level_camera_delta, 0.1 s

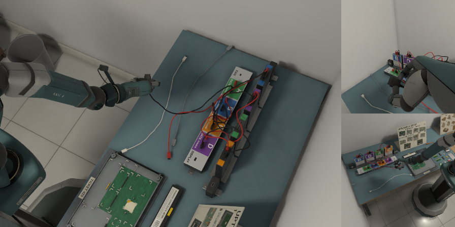R -166 1176 722, 20 68 71, 98 -7 -21, 10, tips 18 30 106, 18 63 108, 6 45 63. Base. Camera 1431, -7 89 45, 100 7 0

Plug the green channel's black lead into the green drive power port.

R500500500500500500490t500503499i501494497m500500500 B491500554
